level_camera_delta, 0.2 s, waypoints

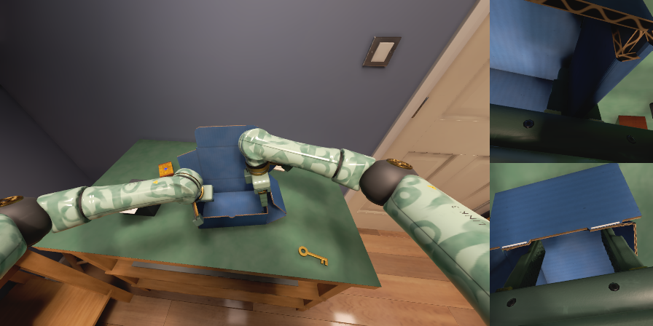R 60 454 344, 17 99 -1, 7 -2 -100, 70. L -160 513 361, -3 90 44, -100 0 -7, 9. Base. Camera 541, 0 67 74, 100 0 0

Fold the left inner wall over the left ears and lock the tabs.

R501508502498500500501 L501514500499500499498 B500500500
